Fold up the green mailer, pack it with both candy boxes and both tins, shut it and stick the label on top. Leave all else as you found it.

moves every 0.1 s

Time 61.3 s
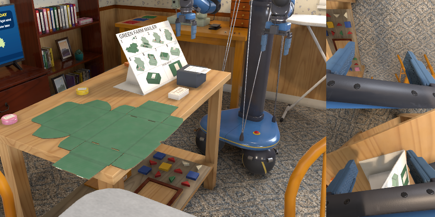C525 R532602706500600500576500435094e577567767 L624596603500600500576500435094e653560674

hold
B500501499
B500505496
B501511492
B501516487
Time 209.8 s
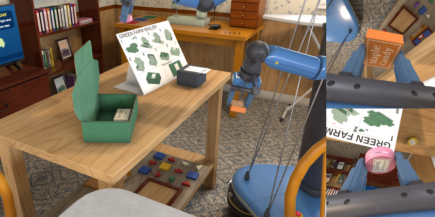C525 R457560618475593526476520405055e545541610 L566625522485595528402482508054e654584516

B534515492
B535515492
B535515492
B535515492
B534515491
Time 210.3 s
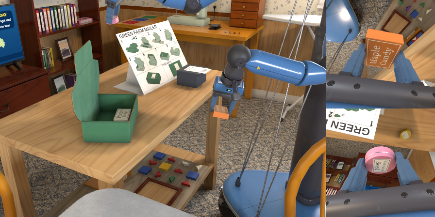C525 R443561610476593527473520406055e530541600 L548625511486595529402482511054e637584502

B533515492
B532514493
B530513493
B528512493
B525511494
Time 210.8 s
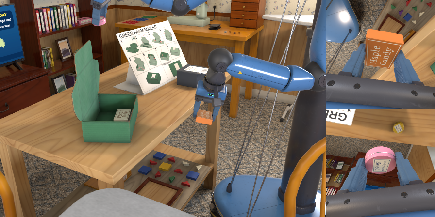C525 R430561603477593528470520407055e517541590 L533625501487595529403482514054e621584490

B522509495
B518508495
B515507496
B511505497
B507503499
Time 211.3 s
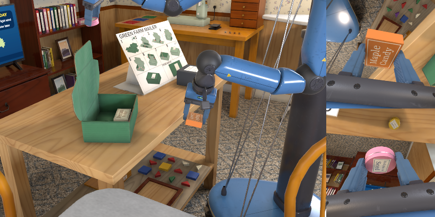C525 R424561600477593528469520407055e510541586 L525625497487595530403482515054e612584483

hold
hold
hold
hold
hold
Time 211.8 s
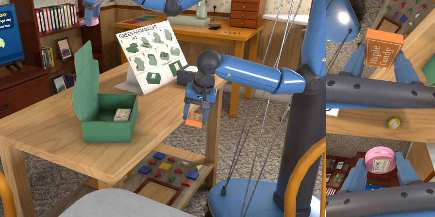C525 R424560601477593528469520407055e510541585 L526625497487595529403482515054e611584483

hold
hold
hold
hold
hold
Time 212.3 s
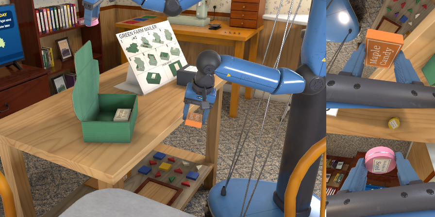C525 R424561600477593528469520407055e510541585 L525625497487595530403482515054e611584483

R500501500 L500501500
R500506500e500507500 L500506500e500507500
R500512500e500513500 L500512500e500513500
R500517500e500518500 L500516500e500518500
R500520500e500520500 L500520500e500520500
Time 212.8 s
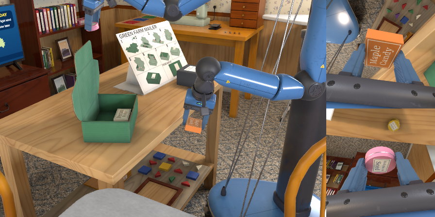C525 R424567600477593528469520407055e510546585 L525631497487595530403482515054e611588483

R501525500e501523500 L500525500e501521500
R501524500e501522500 L501524500e501520500
R500521500e500520500 L501521500e501520500
R500518500e500519500 L500519500e500520500
R501519500e500520500 L500520500e500520500
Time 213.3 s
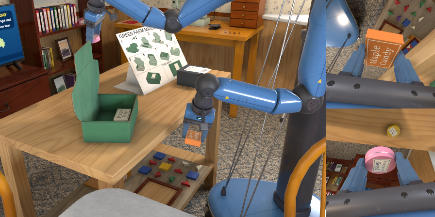C525 R424579600477593528469520407055e510558585 L525644497487595530403482515054e612600483

R501518500e500520500 L500518500e500520500
R500519500e500520500 L501519500e500520500
R500520500e500520500 L500520500e500520500
R500519500e500520500 L500519500e500520500
R500519500e500520500 L500518500e500520500
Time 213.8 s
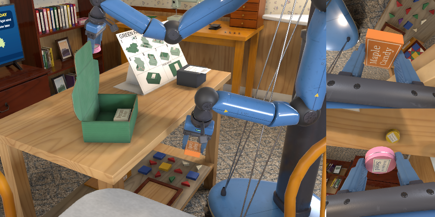C525 R424591600477593528469520407055e510569585 L525655497487595530403482515054e612611483

R500519500e500520500 L500519500e500520500
R501520500e500520500 L500520500e500520500
R501519500e500520500 L500519500e500520500
R500519500e500520500 L501519500e500520500
R500519500e500520500 L501519500e500520500
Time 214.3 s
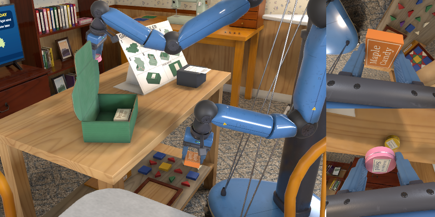C525 R424601600477593528469520407055e510580585 L525665497487595530403482515054e612622483

R500518500e500520500 L500519500e500520500
R501519500e500520500 L500519500e500520500
R500518500e500519500 L500518500e500520500
R500514500e498517500 L500514500e499520500
R500507500e498512500 L500508500e499514500
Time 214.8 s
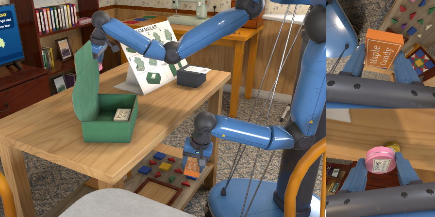C525 R424611600477593528469520407055e510591585 L525675497487595530403482515054e611633483

R501502500
hold
hold
hold
R501501498500499501500 L500498499
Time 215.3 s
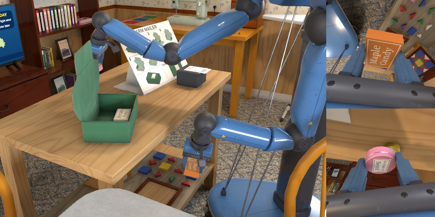C525 R424611600477593528469520407055e510592585 L525675497487595530403482515054e611634483

R510502491499495504500 L495485499502500502500
R521503481498490508500 L489470499504499504500
R531503471498486511500 L484455499506498506500
R538503463498483512500 L479445499507498508500
R539502456499482511500 L475441499507498510500
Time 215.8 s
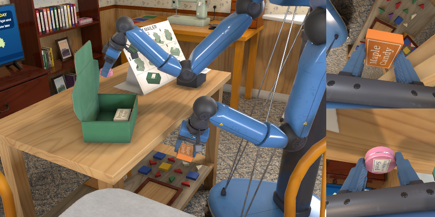C525 R439613586455588517489513401055e525610582 L517653496476589538405470511054e605634482

R535501452499483509500 L471442501507498510500
R525499446497483505500 L465447504506497508500
R515497440497482502500 L459451508505496507500
R503497437497482499500 L455455511504496505500
R493500438496483495500 L452459512504497503500
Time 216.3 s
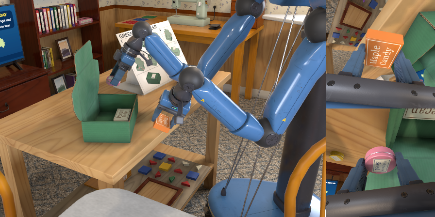C525 R448612555448585496521508403055e536618573 L495626499462582544410457501054e583628479

R487510442497483491500 L450462512503497501500
R486522448498484489500 L450466513502497499500
R487536462499486490500 L448473514500498495500
R490544478499489492500 L448482513499500490500
R494541490499494495500 L457499510498501486500
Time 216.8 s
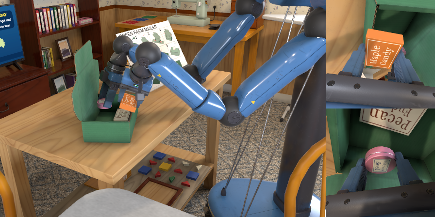C525 R442629534466593483545500411055e529611567 L467612506470585544405468499054e553610481

R498532497 L468514507496502483500
R500526500 L478524504495502482500
R501520501500500500500 L487532501495502483500
R500515501 L494539500496502485500
R500508500 L499542499497502491500
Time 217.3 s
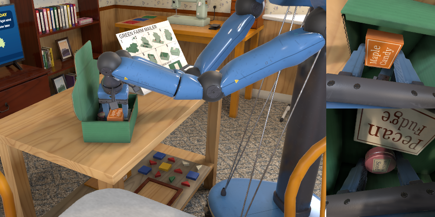C525 R442640533467593483546500411055e532614568 L458628508500592538400498504054e537590484

R500502500500500500507 L501540499498501497500
L501532499499500499500
L501522499
L500510499
R501497500 L500503500500500500507
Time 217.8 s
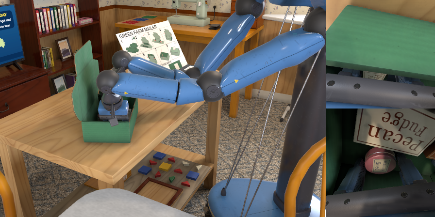C525 R442641533467593483546500411062e532614568 L458640507502593537400500504054e537590484

R501483500
R500467501500500500509
R501455505500502501500
R502451513500505502500 L501498500
R505461534500513504500 L501490500
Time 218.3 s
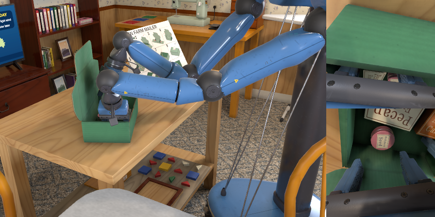C525 R442620538463592485541501409071e528610567 L458640507502593537400500504061e537589484

R506475555499520506500 L501479500
R506493566499522504500 L500468500
R502505568499521501500 L500464501
R495511568500520499500 L500469500
R487513566501521497500 L500477500
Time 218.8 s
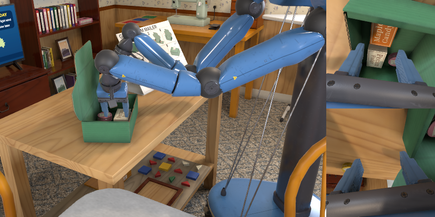C525 R442619574457590500502501400071e531615579 L458623508502593537400500504061e535587484

R474515557501524495500 L500488500
R461515548500526496500
R453514538499524497500
R451512530499522499500
R457509524500519500500
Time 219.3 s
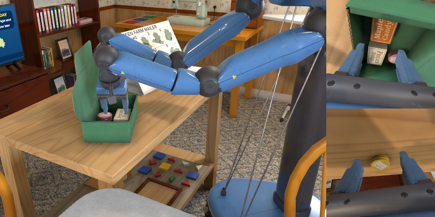C525 R420627596467593516459501409071e516601586 L458622508502593537400500504061e535586484

R467507519500515501500
R481504511500509501500
hold
R499499499
hold
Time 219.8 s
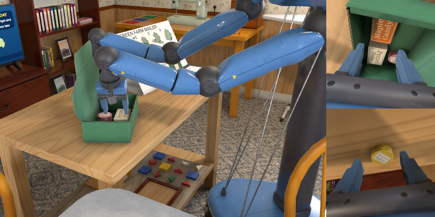C525 R413629600468593519449500414071e509592588 L458622508502593537400500504061e535586484

hold
hold
R494509503
R489518506499500501500
R486522508
R486521508
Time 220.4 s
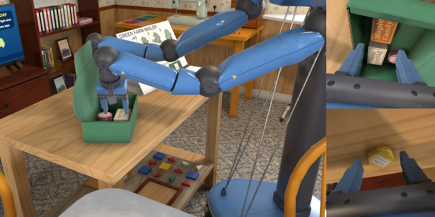C525 R409635602468593519449499414071e507588589 L458622508502593537400500504061e535586484

R489517507
R492512506
R495506503
hold
hold
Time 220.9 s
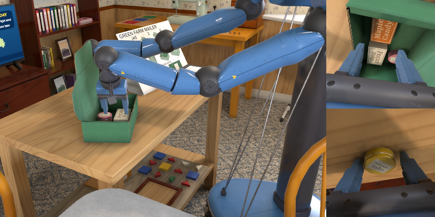C525 R404641605467593519449499414071e503580590 L458622508502593537400500504061e535586484

R501500500500500500497
R501500500500500500496
hold
R500499500
hold
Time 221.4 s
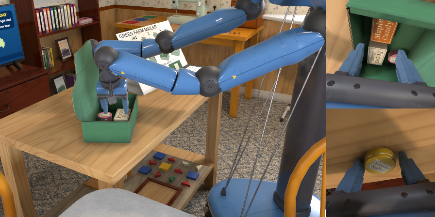C525 R405641605467593519449499414067e503580590 L458622508502593537400500504061e535586484

R500499500500500500497
hold
R500499500500500500497
hold
R500500500500500500497
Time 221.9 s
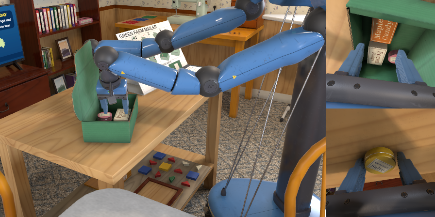C525 R405641605468593519449499414061e503580590 L458622508502593537400500504061e535586484

hold
R501499500500500500497
hold
R500500500500500500497
hold
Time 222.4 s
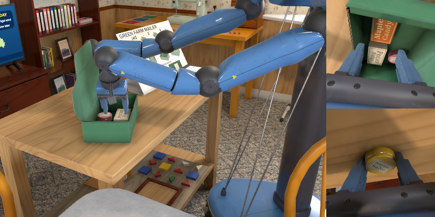C525 R405641605468593519449499414055e503580590 L458622508502593537400500504061e535586484

hold
hold
hold
R501483500 L496494486501499502500
R501466499501499501500 L491488471501498503500
R503455493502497503500 L490483461501497504500
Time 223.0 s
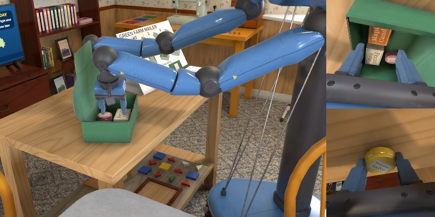C525 R405634605467592519449499414055e504582590 L456619502499593538400498503061e534584481

R507452488503495504500 L490482457501497504500
R511451484504494507500 L490482454500497504500
R514451480504493510500 L491482452500497505500
R516451477504493513500 L494482450500497505500
R517446473504495515500 L495479446500496505500
